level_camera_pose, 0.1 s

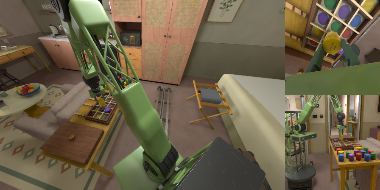R -366 628 568, 0 100 1, 86 0 52, 49. Base. Camera 754, 0 70 72, 100 0 0
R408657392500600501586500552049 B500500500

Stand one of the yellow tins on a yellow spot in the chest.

R405657378500600500586500552039
